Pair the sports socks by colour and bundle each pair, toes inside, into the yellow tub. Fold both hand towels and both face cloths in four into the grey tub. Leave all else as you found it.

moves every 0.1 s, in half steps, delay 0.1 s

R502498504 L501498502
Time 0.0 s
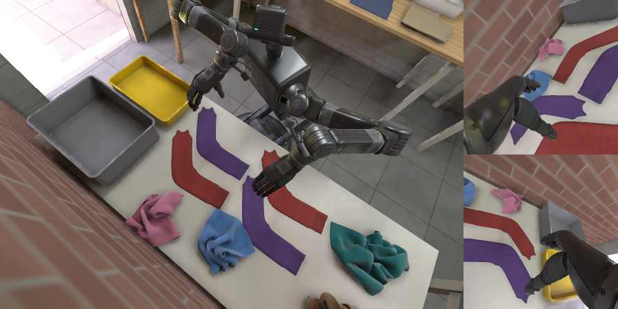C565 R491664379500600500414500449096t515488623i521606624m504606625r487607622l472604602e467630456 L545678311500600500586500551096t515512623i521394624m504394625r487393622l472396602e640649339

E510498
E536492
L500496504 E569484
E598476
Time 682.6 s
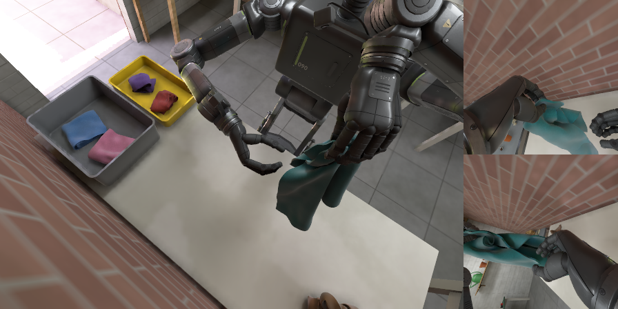C565 R538624307597491477480530407024t515527624i521567625m504567625r488567621l472569609e472646412 L551584292493595471523530593001t515457622i522441625m504441625r487444622l473445609e630568300

hold
hold
hold
hold
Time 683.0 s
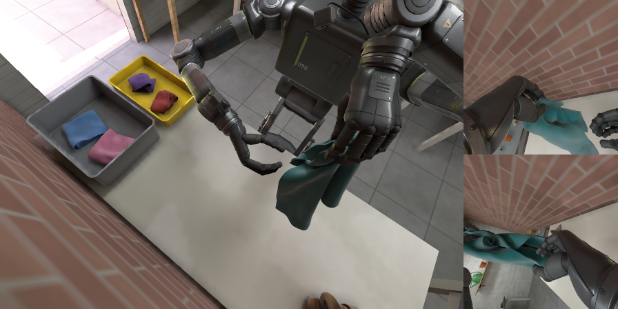C565 R538624307597491477480530407024t515527624i521567625m504567625r488567621l472569609e472646412 L551584292493595471523530593001t515457622i522441625m504441625r487444622l473445609e630568300

hold
hold
hold
hold
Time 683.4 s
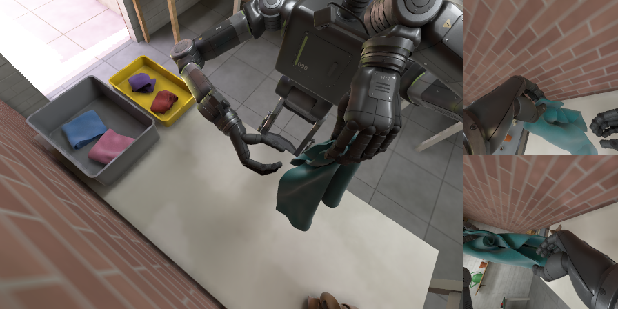C565 R538624307597491477480530407024t515527624i521567625m504567625r488567621l472569609e472646412 L551584292493595471523530593001t515457622i522441625m504441625r487444622l473445609e630568300

hold
hold
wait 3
R517498496
R535496492
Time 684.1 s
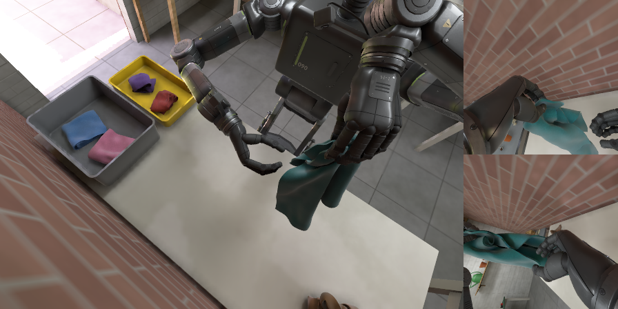C565 R538624307597491477480530407024t515527624i521567625m504567625r488567621l472569609e472646412 L551584292493595471523530593001t515457622i522441625m504441625r487444622l473445609e630568300

R542496489
R538496490
R535498492
R529498495
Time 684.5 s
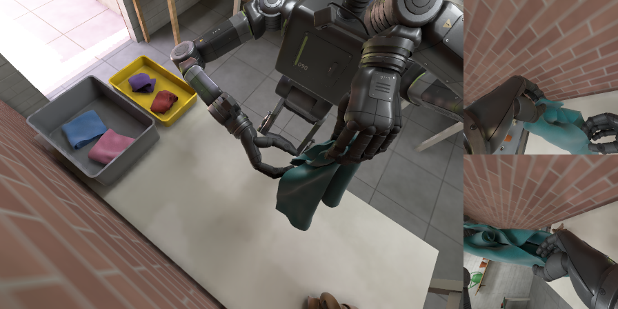C565 R546624304597491477481530407024t515527624i521567625m504567625r488567621l472569609e472644407 L551584292493595471523530593001t515457622i522441625m504441625r487444622l473445609e630568300

R520496497e500486484
R514496499
hold
hold
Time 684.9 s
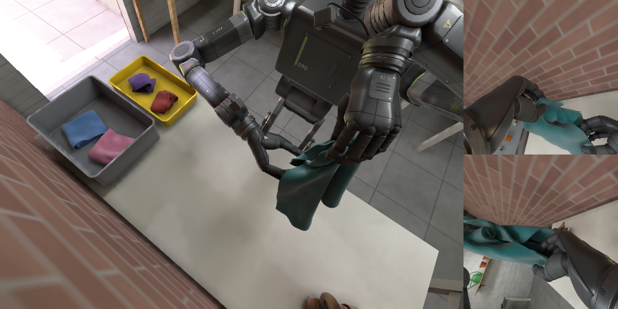C565 R550624303597491477480530407024t515527624i521567625m504567625r488567621l472569609e473642404 L551584292493595471523530593001t515457622i522441625m504441625r487444622l473445609e630568300

hold
Rt500501500i500499500m500499500r500497500l500497500
Rt501508498i500497499
Rt500502500i500499500m500498500r500499500
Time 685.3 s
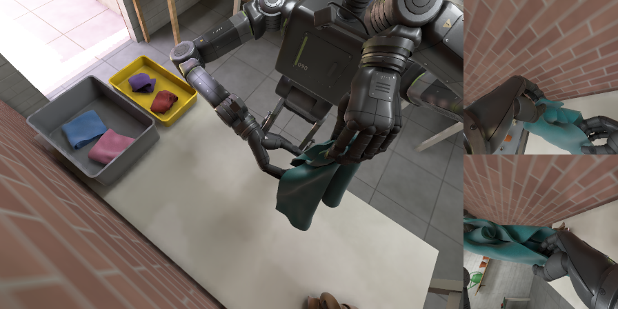C565 R550624303597491477480530407023t515528624i521566625m504566625r488565621l472568609e473642404 L551584292493595471523530593001t515457622i522441625m504441625r487444622l473445609e630568300

Rt500504499i500499500m500499500r500499500
Rt501512497i500494499m500497499
Rt500498500i500500501m500501500
Rt500505499i500497500m500498500
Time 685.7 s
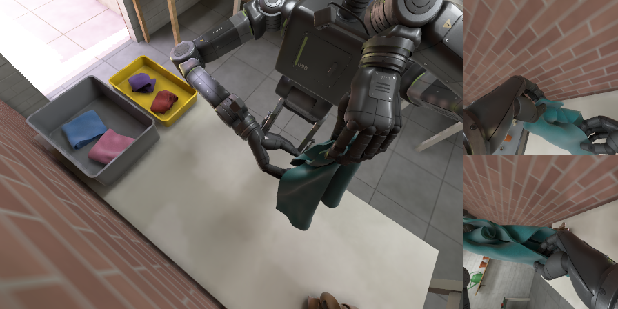C565 R550624303597491477480530407010t516538622i521562624m504564625r488564621l472566609e473642404 L551584292493595471523530593001t515457622i522441625m504441625r487444622l473445609e630568300

R501498502t499493502i500501501m500499501
Rt499498501i500497500m500496500r500497500l500496500
Rt500499501m499500500r500494500l500494500
Rt501510497i500494498m500498499r500498500l501497500
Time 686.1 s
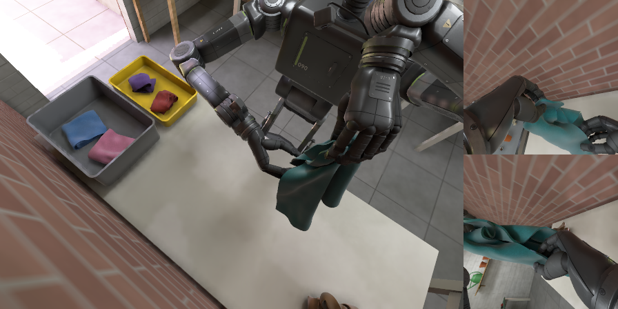C565 R550624303597491477480530407014t515533624i521561625m504562625r488562621l472564609e473642404 L551584292493595471523530593001t515457622i522441625m504441625r487444622l473445609e630568300

Rt500501500i500499500m500499500r500498500l501498500
Rt501507498i500495499m500497500r500496500l500496500
Rt499497502i500499501m500497501r500498500l500498500
Rt500505498i500497499m500498499r500497500l500497500
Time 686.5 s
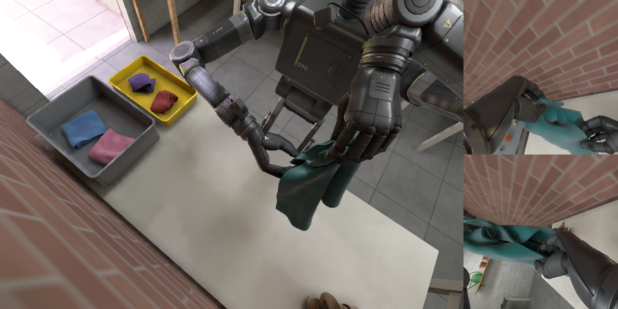C565 R550624303597491477480530407004t516539623i521557625m504560625r488558621l472559609e473642404 L551584292493595471523530593001t515457622i522441625m504441625r487444622l473445609e630568300

Rt502518493i499491496m500495497r500497500l500497500
Rt504530485i499484493m500491496r500496500
Rl500498500
Rm501495498
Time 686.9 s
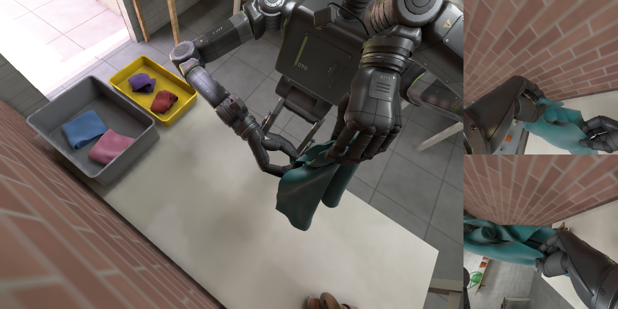C565 R550624303597491477480530407000t516543622i521556624m504555623r488554621l472556609e473642404 L551584292493595471523530593001t515457622i522441625m504441625r487444622l473445609e630568300

Rt503526486i498483493m501495498r500499500l500498500
Rt503526486i498482493r500499500
hold
Rt504526486i500481492r500499500
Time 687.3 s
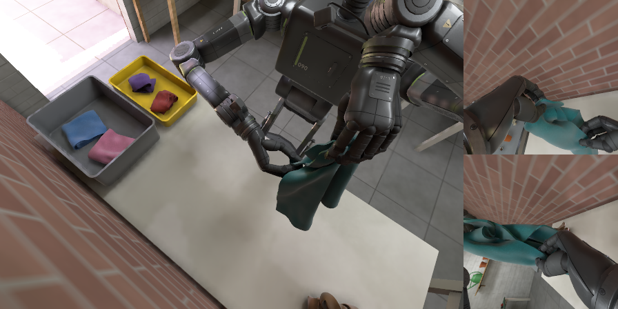C565 R550624303597491477480530407000t516544622i520557625m504554623r488553621l472554609e473642404 L551584292493595471523530593001t515457622i522441625m504441625r487444622l473445609e630568300

Rt504527486i499481492m500494498r500499500l500499500
hold
Rr500499500
Ri497481492m501494497r500499500l501499500
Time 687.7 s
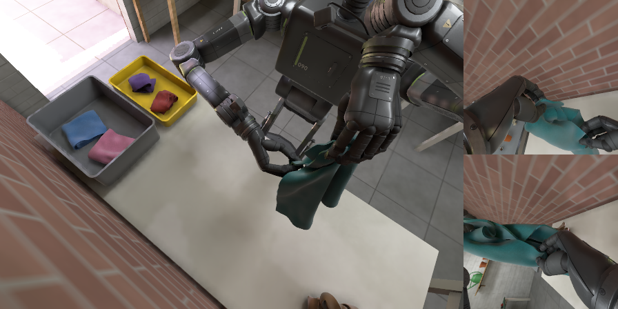C565 R550624303597491477480530407000t515547621i522556625m503554624r488552621l472553609e473642404 L551584292493595471523530593001t515457622i522441625m504441625r487444622l473445609e630568300

Rt505525486
Rm501493497r500499500
R503498503l500499500
Rm501493497r500499500
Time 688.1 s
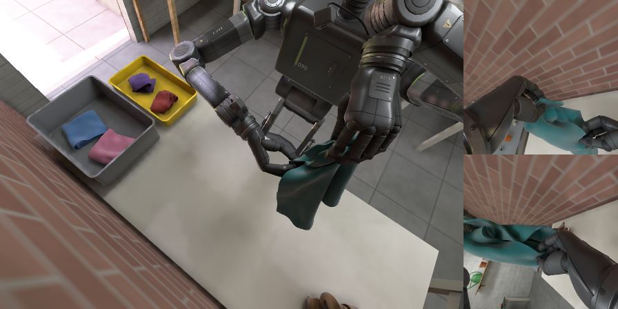C565 R550624303597491477480530407000t517547621i527554625m503554624r488551621l473553609e473642404 L551584292493595471523530593001t515457622i522441625m504441625r487444622l473445609e630568300

R503498503
hold
hold
hold
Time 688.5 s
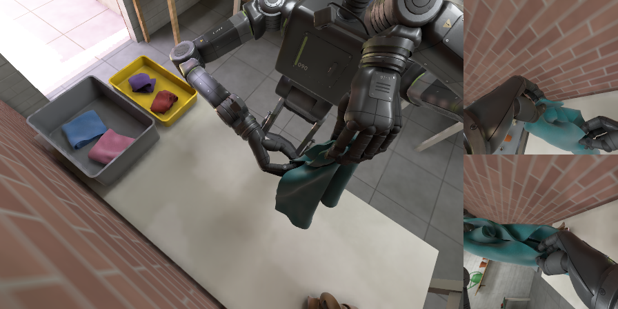C565 R551624303597491477480530407000t517547621i528554625m504554624r488550621l472552609e473642404 L551584292493595471523530593001t515457622i522441625m504441625r487444622l473445609e630568300

hold
hold
hold
hold
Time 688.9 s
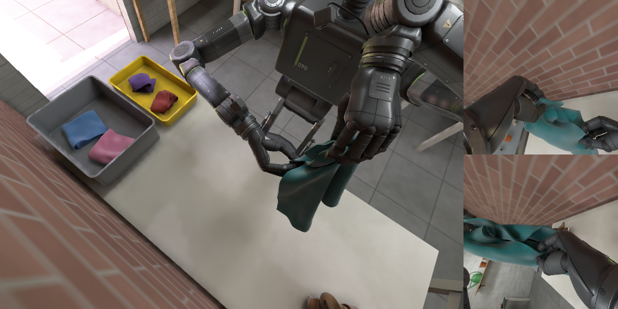C565 R550624303597491477480530407000t517547621i528554625m504554624r488550621l472552609e473642404 L551584292493595471523530593001t515457622i522441625m504441625r487444622l473445609e630568300

hold
hold
hold
hold
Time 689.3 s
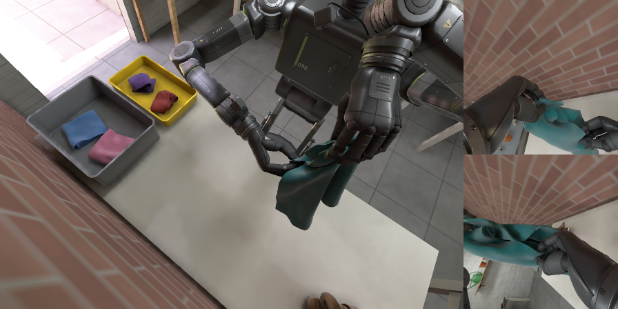C565 R550624303597491477480530407000t517547621i528554625m504554624r488550621l472552609e473642404 L551584292493595471523530593001t515457622i522441625m504441625r487444622l473445609e630568300

hold
hold
hold
hold
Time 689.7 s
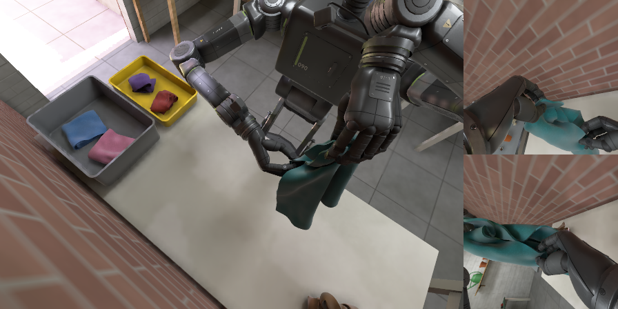C565 R550624303597491477480530407000t517547621i528554625m504554624r488550621l472552609e473642404 L551584292493595471523530593001t515457622i522441625m504441625r487444622l473445609e630568300

hold
hold
hold
hold
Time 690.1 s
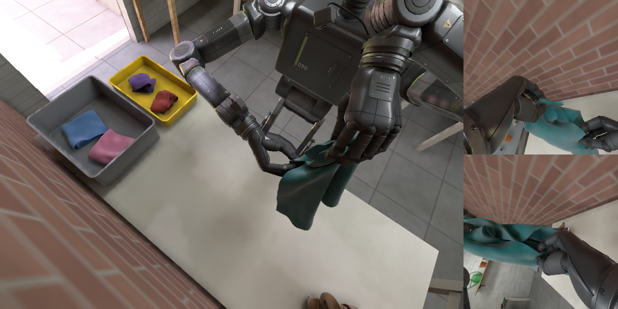C565 R550624303597491477480530407000t517547621i528554625m504554624r488550621l472552609e473642404 L551584292493595471523530593001t515457622i522441625m504441625r487444622l473445609e630568300

hold
hold
hold
hold
R496496508501502504500 L501498502503502503500
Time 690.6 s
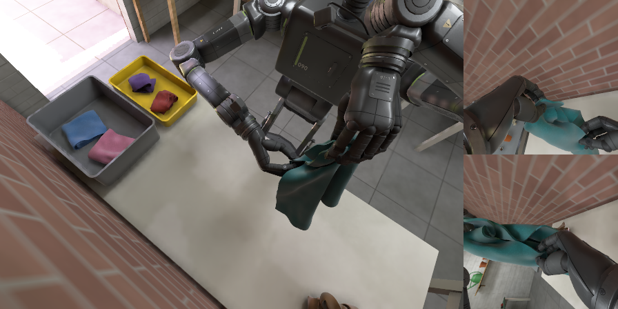C565 R550624303597491477480530407000t517547621i528554625m504554624r488550621l472552609e473642404 L551584292493595471523530593001t515457622i522441625m504441625r487444622l473445609e630568300

R490494513499504508500 L503500500504504505500e518498501
R484492515499504511500 L504500499503504507500e527496502
R484492518498504514500 L506500498505506509500
R481490521500506516500 L505502496506506511500
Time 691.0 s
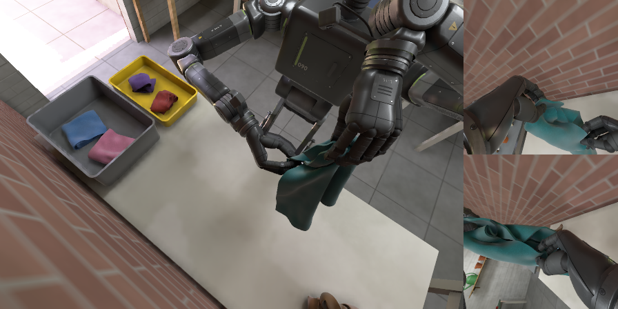C565 R548623305597496475477529407000t517547621i528554625m504554624r488550621l472552609e471639407 L551584292489596473524529593001t515457622i522441625m504441625r487444622l473445609e633568301

R479490522500506516500 L505504496506508511500
R478488523501506517500 L503506497507508512500
R478486523499508518500 L505506496507508512500e529518492
R476482524499508521500 L505508496508508514500
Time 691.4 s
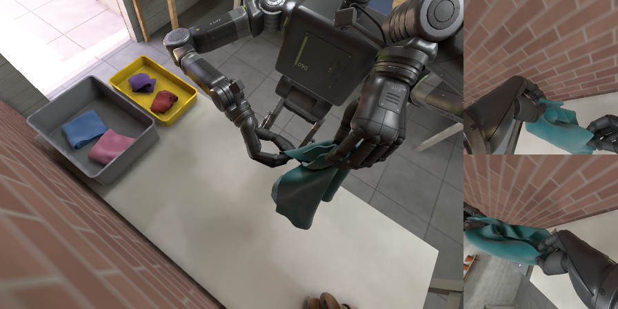C565 R544622309595507471470525408000t517547621i528554625m504554624r488550621l472552609e467634411 L552585291481596478526527593001t516457622i522441625m504441625r487444622l473445609e638571298

R474480526502508522500 L506510498510510512500
R473478527503510523500 L504512499511510514500
R472478525503510526500 L503516497510510515500
R470476527503510526500 L502516499511510517500
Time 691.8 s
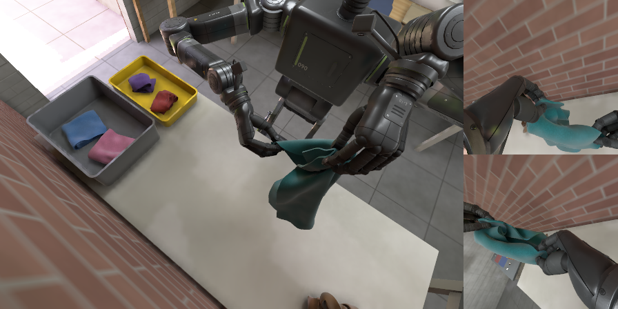C565 R538619313591522464460520411000t517547621i528554625m504554624r488550621l472552609e464627417 L552588290470594486530523592001t516457622i522441625m504441625r487445622l473445609e644576297

R470472527504512525500 L502518499511512517500e527542486
R473470527506514526500 L501520502513512516500
R473470524507514528500 L500522503513510516500
R473470521510514528500 L498524504514510517500
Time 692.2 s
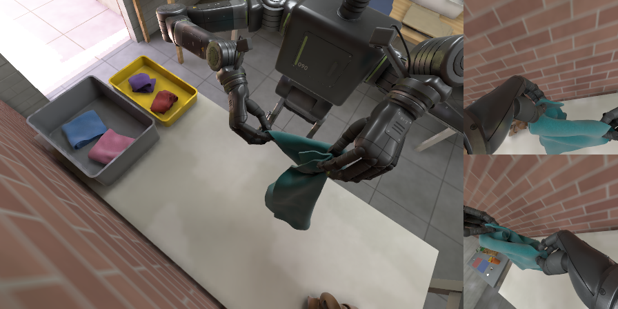C565 R531615318582539458449514415000t517548621i528554625m504554624r488550621l472552609e463619421 L551592290458591496535520591001t516457622i522441625m504441625r487445622l473445609e650585294

R473466521510514528500 L498526507514512517500
R477464519510516528500 L496528508515512519500t503473486
R478464518513516528500e505438496 L495528509515510519500
R478466515513516528500 L492530512514510517500
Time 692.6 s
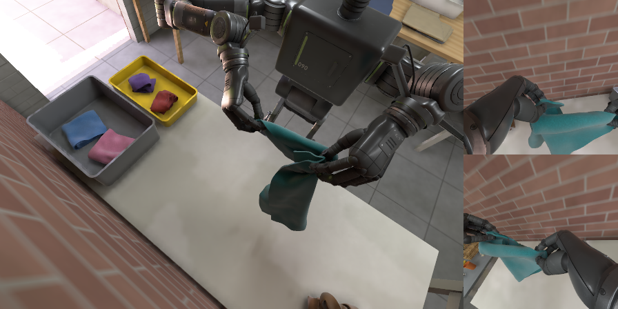C565 R524609322567557452438508422000t517548621i528555625m504554624r488550621l472552609e462609422 L550598291447585508540516590001t516457622i522441625m504442625r487445622l473445609e656593293

R480464513514518527500 L490530513514510517500
R480464511514518527500 L488528514515510519500r500502500
R483464508516518526500 L487528516517510517500
R485466507516518526500 L485528517515510516500
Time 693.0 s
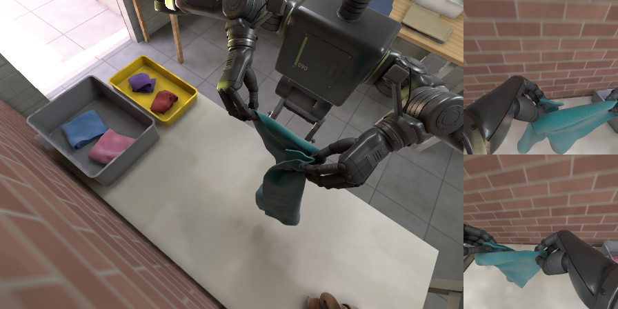C565 R519603324548573451428501431000t517548621i528555625m504554624r488550621l472552609e465596420 L547604294438576520544513589001t516457622i522441625m504442625r487446622l473445609e661600293

R487466506517520525500 L483528521514510514500
R490468503516520523500 L482528522514510514500e508518501
R491470502516518523500 L482526522515508516500
R490472500516518520500 L482524522514508514500
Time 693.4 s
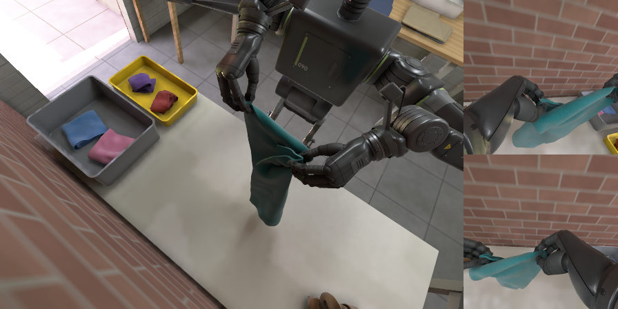C565 R515596325527585455419495441000t517548621i528555625m504554624r488550621l472552609e470585414 L544610298432566533550508586001t516457622i522441625m504442625r487446622l473445609e663606293

R492474499516518520500 L480524523514508512500
R494476499517518517500 L479520522514508512500
R496478498515518516500m501492496e541448477 L479520522513506513500
R497480497515516516500e546442486 L480518523512506511500
